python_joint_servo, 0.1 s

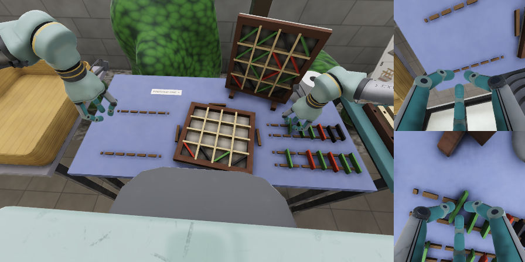R joints 88 54 -112 94 -120 72 -55, 524 -361 34, 14 -3 -99, -19 -98 0, 20, tips 0 -18 147, 16 9 146, -16 9 147. L joints 98 65 -98 119 -121 106 -58, 414 327 176, 0 0 -100, 21 -98 0, 21, tips 0 18 147, 17 -9 147, -16 -9 147. Torso joints 378. Base. Camera 95 5 599, 54 4 -84, 7 -100 0
right.servo_j([1.539, 0.950, -1.961, 1.645, -2.101, 1.257, -0.962])
right.gripper.move(0.020)
right.move_thumb(0.000, -0.018, 0.147)
right.move_index(0.016, 0.009, 0.146)
right.move_middle(-0.016, 0.009, 0.147)
left.servo_j([1.714, 1.129, -1.714, 2.074, -2.108, 1.849, -1.007])
left.gripper.move(0.021)
left.move_thumb(0.000, 0.018, 0.147)
left.move_index(0.017, -0.009, 0.147)
left.move_middle(-0.016, -0.009, 0.147)
torso.move(0.378)
base.move(0.000, 0.000, 0.000)

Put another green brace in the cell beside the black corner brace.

right.servo_j([1.514, 0.942, -1.962, 1.631, -2.106, 1.237, -0.955])
left.move_index(0.016, -0.009, 0.147)
